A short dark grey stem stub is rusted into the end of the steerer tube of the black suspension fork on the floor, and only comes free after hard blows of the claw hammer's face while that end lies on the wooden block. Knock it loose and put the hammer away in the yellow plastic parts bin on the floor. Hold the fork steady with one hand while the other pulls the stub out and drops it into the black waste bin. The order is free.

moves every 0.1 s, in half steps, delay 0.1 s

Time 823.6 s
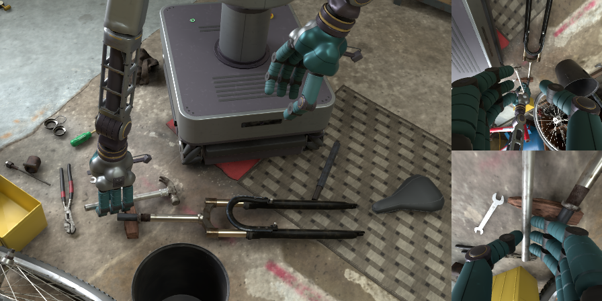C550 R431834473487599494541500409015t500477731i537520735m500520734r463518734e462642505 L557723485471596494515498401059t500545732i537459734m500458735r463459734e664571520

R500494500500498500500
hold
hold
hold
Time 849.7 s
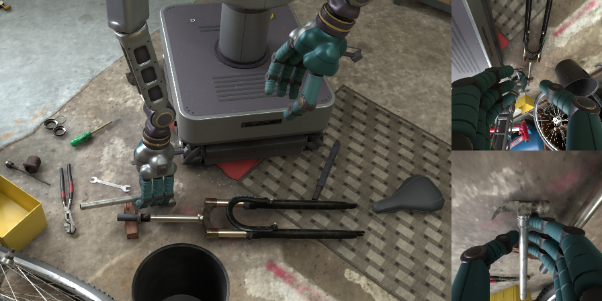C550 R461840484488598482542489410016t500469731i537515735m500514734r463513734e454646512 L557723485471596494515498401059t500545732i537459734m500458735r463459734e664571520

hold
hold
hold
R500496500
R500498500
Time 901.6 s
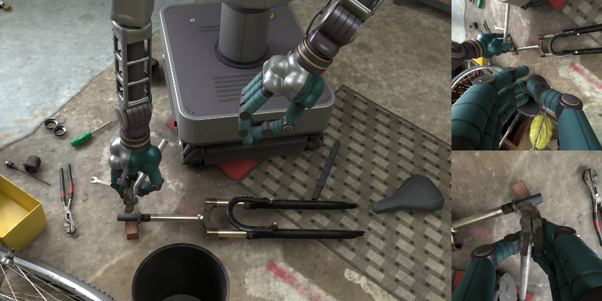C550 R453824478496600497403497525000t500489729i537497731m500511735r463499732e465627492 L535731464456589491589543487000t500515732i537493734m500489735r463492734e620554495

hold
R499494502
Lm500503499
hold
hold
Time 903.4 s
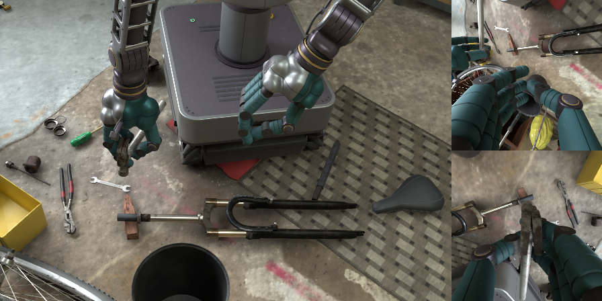C550 R453774477495600495403497525000t500489729i537497731m500511735r463499732e479579472 L535731464456589491589543487000t500514732i537493734m500489735r463492734e620554495

R501468503e481474499
R502484501e485490500
Re487500501
hold
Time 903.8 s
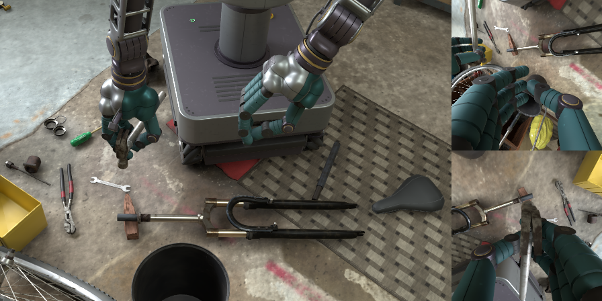C550 R454768478496600497403497525000t500489729i537497731m500511735r463499732e478572471 L535731465456589491589543487000t500514732i537493734m500489735r463492734e620554495

hold
R500566500
R500638500e474644526
R500688504e464690546
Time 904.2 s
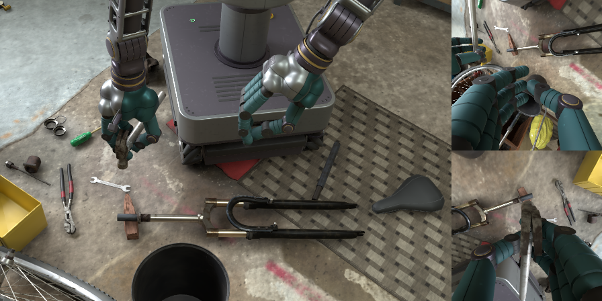C550 R453771477496600497403497525000t500489729i537497731m500511735r463498732e476575472 L535730465456589491589543487000t500514732i537493734m500489735r463492734e620554495

R498670499e477674556
R502630501e491640553
R504594502
R504578502
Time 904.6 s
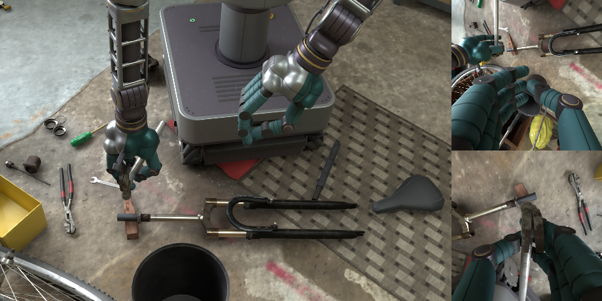C550 R453807477496600500403497525000t500489729i537497731m500511735r463498731e466609482 L535731464456589491590543487000t500514732i537493734m500489735r463492734e619554495

R504580502
R504582502
R503580499
R503580499
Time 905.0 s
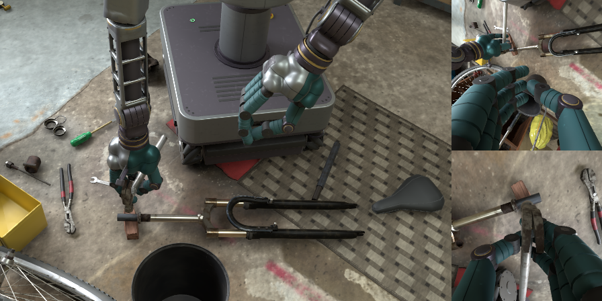C550 R453824477496600499403497525000t500489729i537497731m500511735r463498731e461627494 L535731464456589491589543487000t500514732i537493734m500489735r463492734e620554495

R503578497
R504530500
R502468501i500505501m500488495r500503500
R497426497
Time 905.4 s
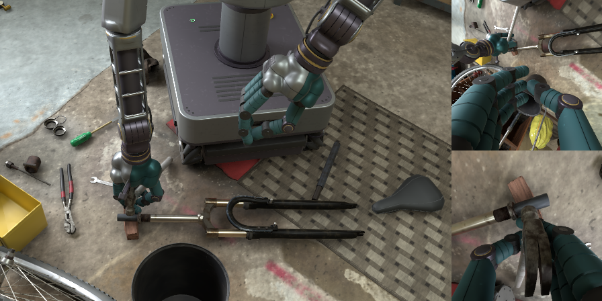C550 R454838478496600499403497525000t500489729i537491728m500511736r463495730e458643508 L535731465456589491590543487000t500514732i537493734m500489735r463492734e620554495

R499426502i500499500m500485495r500499500 L502496501
R501434503i500497500
R503452503i500496499 L501496503
R502464501
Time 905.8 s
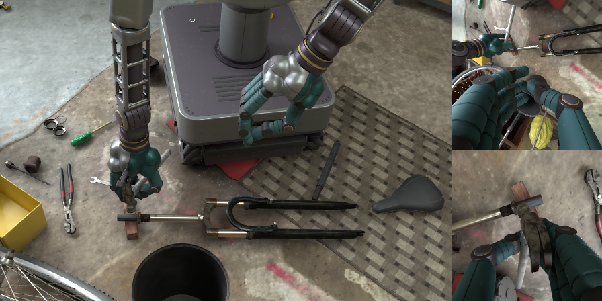C550 R453825477496600496403498525000t500489729i537498731m500511736r463499732e465628493 L535731464456589491589543487000t500514732i537493734m500489735r463492734e620554495

R503480503m500486494
hold
hold
R501492503r500495497
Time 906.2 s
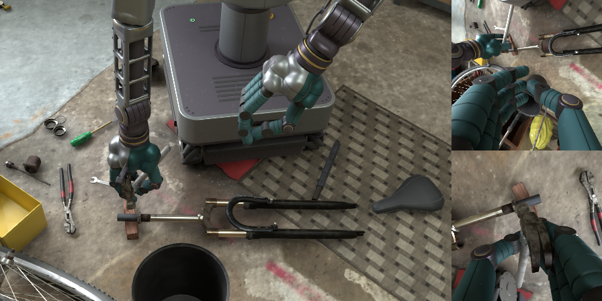C550 R453822477496600496403497525000t500488729i537497731m500510736r463499732e467624490 L535731464456589491589543487000t500514732i537493734m500489735r463492734e620554495

hold
R503476499 L498494506t500502500i500496501m500499500r500497501
R503454493e512464475 L495490513499502497500t500511500i500486501m500490500r500486501
R504426484497500501500e526438459 L491484522498504495500t500519500i500484499m500487499r500477501
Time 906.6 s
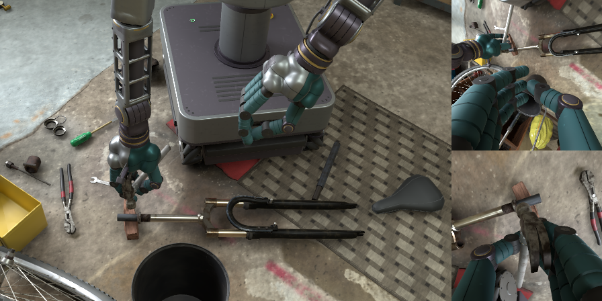C550 R453821477496600497403497525000t500488729i537497731m500510736r463499732e467623490 L535731465456589491589543487000t500515732i537492734m500489735r463492734e620554495

R505410483497500501500e530422454 L489480528499506493500t500521500i500477500m500478500r500478500
R507402483497500501500e532416455 L486478535499506493500i500482500r500484500
R508400481497500501500e531416461 L484476539499508491500i500488501e419452493
R512400481e521416465 L480474544497508490500e401446494
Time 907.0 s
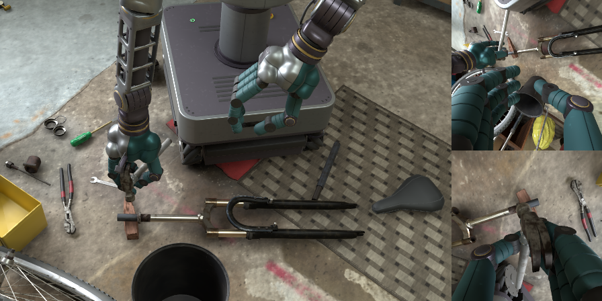C550 R454805474496600493403497525000t500488729i537498731m500510736r463499732e476609481 L532728470459591492590540484036t500534732i537470734m500470735r463469734e611547494

R519404480e510414471 L477470545498508488500e388442499
R524408478504498500500e499414476 L478472547498508488500e386446503
R531410478e487414479 L478472547498510488500
R537412474507498499500e476414484 L478472547498510488500
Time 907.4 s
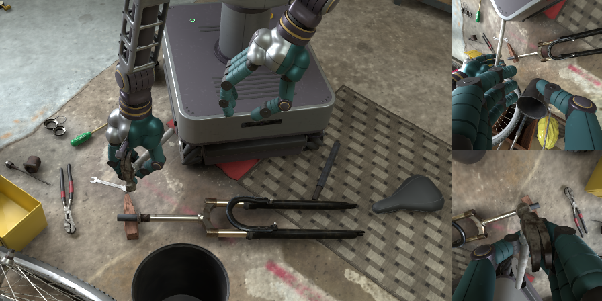C550 R457787469495600492403497525000t500488729i537498731m500510736r463499732e482591474 L529723479464593492592534478044t500538732i537466735m500466735r463466734e591535493

R545414475510500496500e466416488 L480472548498510488500e386454520
R548414472513498495500e455418494 L477472545498508488500e388458525
R554416473513498495500 L477476545498508488500e398466527
R555418471513498495500i500501500r500492496e427428505 L475482540500508489500e404476528
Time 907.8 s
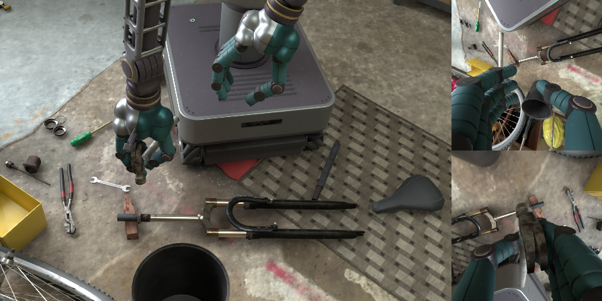C550 R466770465497600497403498524000t500488729i537496731m500510736r463501732e482573471 L525718488470595492592527472044t500538732i537466735m500466735r463465734e569525497

R556418473513500495500i500499500r500494498e421438509 L473488534499508491500e406484529
R563416474516498492500i500498499r500496498e420442510 L468496526500506494500e420494526
R562410465514498493500e437446511 L466504519500504496500e439506518
R548426477513498495500i500496498e442466511 L468510511e454514512
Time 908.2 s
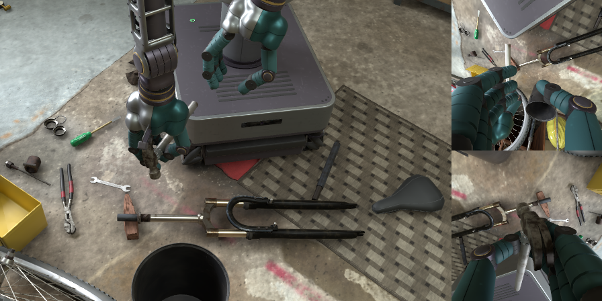C550 R477755460499600505403498522000t500488729i537498732m500510736r463497731e473558471 L519716495474596493592522468044t500538732i537466735m500466735r463465734e550520503

R541436478509500495500i500497498 L465512505e462518508
R533450483509500495500r500497499 L468514504e462520508
R525460486 L471514501
R516474492504500495500i500498499 L474512500
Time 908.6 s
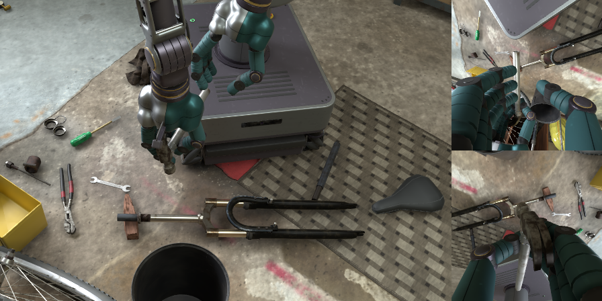C550 R486743456501599513402498521000t500488729i537498731m500510736r463498731e467550473 L512719496476597494592521467044t500538732i537466735m500466735r463465734e540523506

Rr500496498 L478510500
R501494503501500498500 L480508501
L482506501
R502492501 L488502502
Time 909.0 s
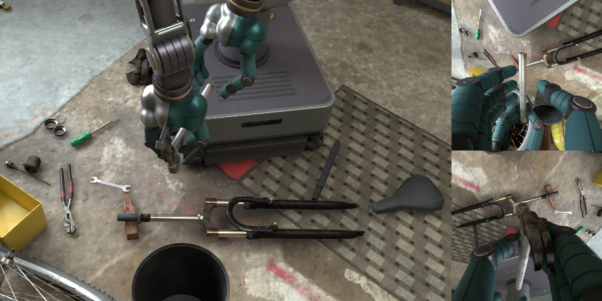C550 R488740455503599516402499521000t500488729i537498731m500510736r463498732e465549473 L508722495476597494592521467044t500538732i537466735m500466735r463465734e536526506

hold
hold
hold
hold
hold
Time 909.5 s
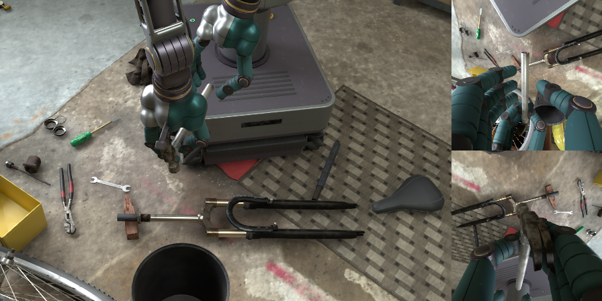C550 R488740455503599515402500521000t500488729i537498731m500510736r463498732e464549473 L506723495476597494592521467044t500538732i537466735m500466735r463465734e535527507

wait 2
L494516504503502497500t500497500i500503500m500503500r500503500
R502494501497500501500 L489536506508506497500i500502500m500502500r500501500
R502494501 L487548505508506497500t500498500i500502500m500502500r500502500
L490546503t500498500i500502500m500502500r500501500
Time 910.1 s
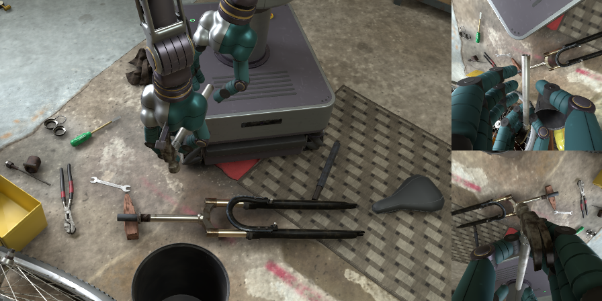C550 R488740455503599515402500521000t500488729i537498731m500510736r463498732e465549473 L504728496477597498592520465040t500536732i537467735m500467735r463467734e537531505

L490536503t500494498i500504499m500504499r500504499
L494526504t500499500i500501500m500500499r500501500
L497510501499500502500i500499500m500499500
L501502503
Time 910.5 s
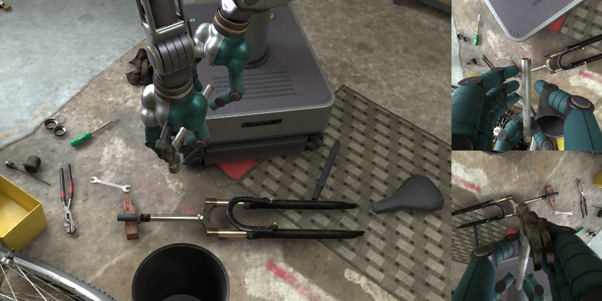C550 R488740455503599514402500521000t500488729i537498731m500510736r463498732e465549473 L503735497478597499591520465035t500533731i537470734m500470734r463469734e537539502

hold
R500492500500500500500 Lt500498500i500503500m500502500r500502500
Lt500496500i500505500m500505500r500504500
hold
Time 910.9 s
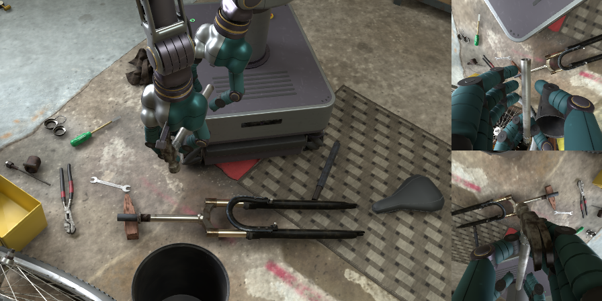C550 R488740455503599515402500521000t500488729i537498731m500510736r463498732e465549473 L503736497477597499591521465036t500533731i537470734m500469735r463469734e537540502

Lt500496500i500505500m500505500r500504500
Rr500495497 Lt500496500i500505500m500505500r500504500
Li500505500m500505500r500504500
Lt500496500i500505500m500505500r500504500
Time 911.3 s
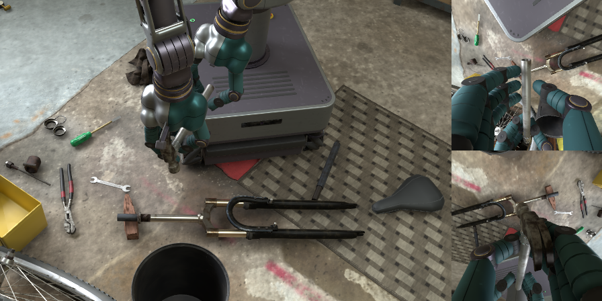C550 R488740455503599515402500521000t500488729i537498731m500510736r463498731e465549473 L503736497477597499591521465025t500528731i537476734m500475735r463474734e537540502

Rr500496498 Lt500496500i500505500m500505500r500504500
Li500505500m500505500r500504500
Lt500501500i500499500m500500499r500504500
Lm500499499r500500501
R501492503 Lt500493497i500504498m500504498r500502499
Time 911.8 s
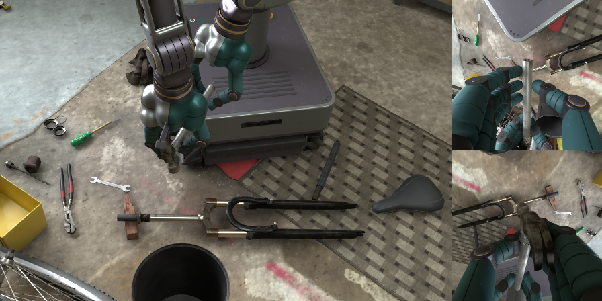C550 R488740455503599515402500521000t500488729i537498731m500510736r463497731e465549473 L503736497477597499591521465020t500527732i537479735m500479735r463479735e537540502

Lt500485495i500509497m500509498r500506497
Lt500480493i500512496m500512497r500509496
hold
Rr500497499
Lr500509497
hold
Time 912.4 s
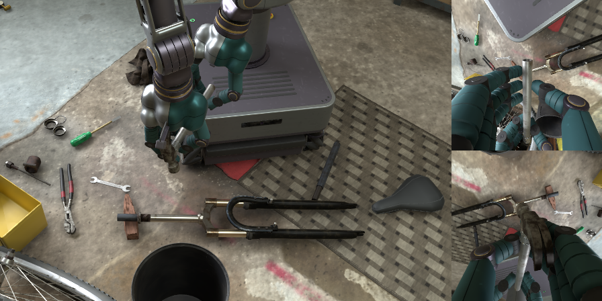C550 R488740455503599515402500521000t500488729i537498732m500510736r463498732e465549473 L503736497477597499591521465017t500525731i537480734m500480734r463479734e537540502

hold
R502494501499500497500 L501496498
R502494501497498497500 L500496496501500503500
R502492501496498494500 L499494493504500506500
R504490502494498493500r500497498 L499492491505502509500
R503490503492500493500 L500490489505502509500
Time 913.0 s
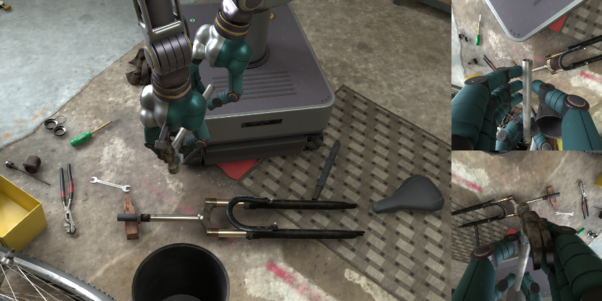C550 R488740454505599514402502521000t500488729i537499732m500510736r463497731e463549474 L502735496476597500591523465017t500525731i537480734m500480735r463480734e542541500

R503492503490500492500 L497488490507500509500
R501490503488500493500r500496498 L497488490507500509500
R501488503490500494500 L498486488507500509500
R503488503489500495500 L500486489508500507500
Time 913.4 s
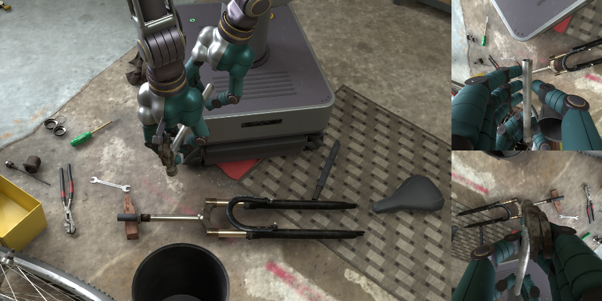C550 R488740454510599508402508520000t500488729i537498731m500510736r463498731e459547475 L502734494471596505590528466017t500525731i537480734m500480735r463480734e558543495

R503490503491500496500 L500486489506500507500
L499488491504500506500
R500490504496500498500i500496498r500499499 L498490495502498505500
hold
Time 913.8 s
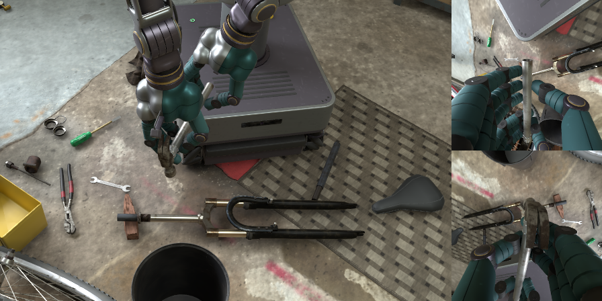C550 R489739454512599502403512520000t500488729i537499732m500510736r463496731e460545475 L501732493469594509589533467016t500525731i537480734m500480735r463480734e573547492

R501492503497500501500i500495498
hold
hold
hold
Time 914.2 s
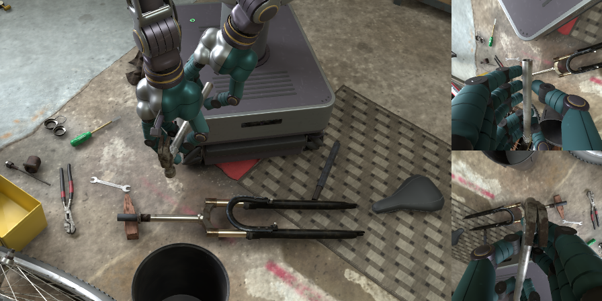C550 R489739454513599501403512520000t500488729i537499732m500510736r463496730e460545475 L501731492468594510589534468016t500525731i537480734m500480735r463480734e576548491

R500494504499500497500 L502498501502500505500
R500494504498500495500r500500501 L504498500502500512500
R500494504495500491500 L507500499503502519500
R503492503495498487500r500499500 L504498500505500524500e651588501
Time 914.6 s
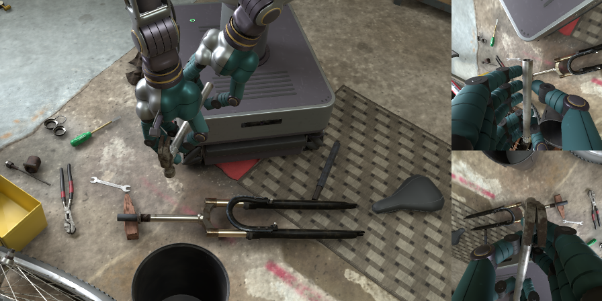C550 R489739454514599501403514520000t500488729i537499732m500510736r463496730e458545476 L501732492465593511588537469017t500525731i537480734m500480735r463479734e582551491

R501492503495498487500 L506500500508500527500e666610516
R502492501493500484500 L507500499508500529500
R504492502493500484500 L507500499508498529500
R499494502494500482500 L506502500509498532500e647636558
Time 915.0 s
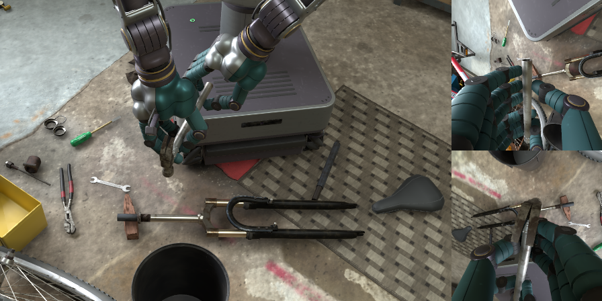C550 R489739454522598498404522519000t500488729i537499732m500510736r463496731e446548479 L502731492451586516581551470016t500525731i537480735m500480735r463480734e609567493

R502492501494500482500 L504502502508498533500
R500492500493500480500 L506504500509498536500e620650586
R504490500493500480500 L506502500510498539500
R499494502493500480500 L506502502510498539500
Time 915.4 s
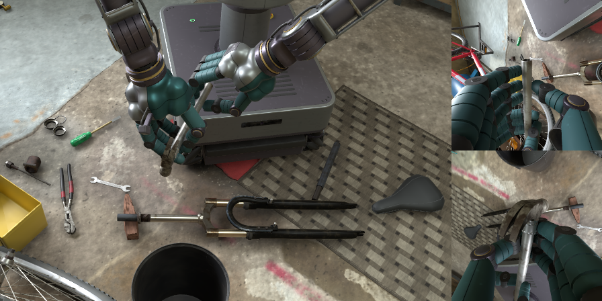C550 R490739454532595494407532518000t500488729i537498732m500510736r463496731e428554487 L502732492436574521569568475017t500525731i537479735m500480735r463480734e634591504

R502494501492500477500 L506506502509496541500e557668619
R500494500492500477500 L504504502509496541500
R500494500492502477500 L504506502510496539500
R501494498491502479500 L502504501510498534500
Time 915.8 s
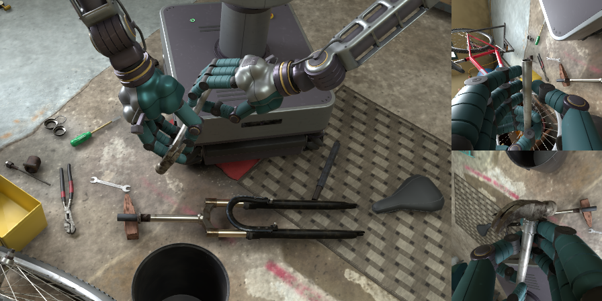C550 R490739454544590491412544517000t500488729i537498732m500510736r463496731e409566501 L503732492419553525550585481017t500525731i537480735m500480735r463480734e645620524

R498496499492502482500 L501504503506498528500
R500494500495500487500 L501500503504498521500
R501494503496500490500 L500498504503498514500
L498498504501498509500
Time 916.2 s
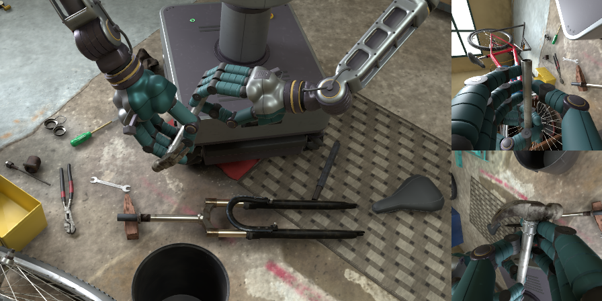C550 R491739453553584488418554516000t500488729i537498732m500510736r463496731e397579515 L503733491410535528532594487017t500525731i537479735m500480735r463480734e641637535

R499494502
L501496503499498502500
R500494500
hold
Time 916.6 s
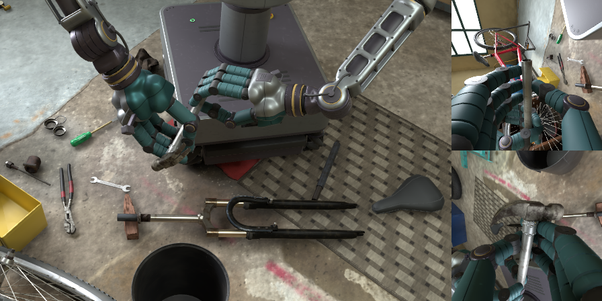C550 R491738453555582487419557515000t500488729i537498732m500510736r463496731e394582519 L503733492409531527529595488017t500525731i537480735m500480735r463480734e640639537

Ri500496498 Lt500484494m500509497r500507497
Lt500493498i500505499m500504499r500503499
Lt500501500i500499500m500499500r500499500
hold
Lt500501500i500498500m500498500r500498500
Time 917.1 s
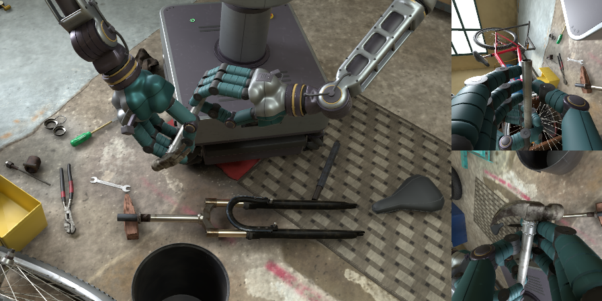C550 R491739453556582487419557515000t500488729i537498732m500510736r463496731e394582519 L503733492409531527529595488018t500526732i537479735m500479735r463480734e640639537

Lt500502500i500498500m500498500r500498500
Lt500504500i500496500m500496500r500496500
Rr500499500 Lt500508499i500492499m500491499r500492500
Lt500506500m500492500r500492500
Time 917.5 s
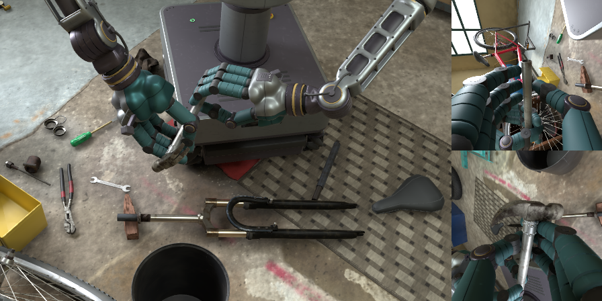C550 R491739453556582487419557515000t500489729i537498732m500510736r463496731e394583519 L503733492409531527529595488023t500528732i537476735m500477735r463477734e640639537

Rr500499500 L500496500t500503500i500495500m500495500
hold
L515492495
Rr500498499 L536484491
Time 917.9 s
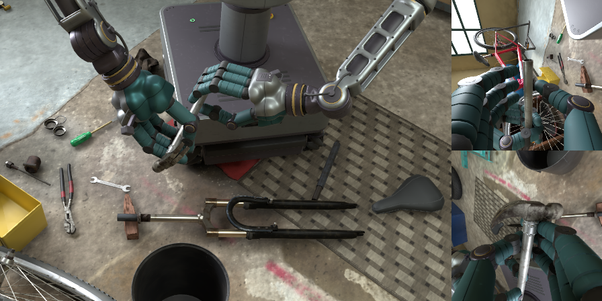C550 R491739453556582487419557515000t500489729i537498732m500510736r463497732e394583520 L503733492409531527529595488036t500534732i537469735m500470735r463470734e640640537

L565476483498500499500
L584470480499500497500
R493502506498498506500 L595470478498500488500
R484516513497494512500 L596470481497498481500
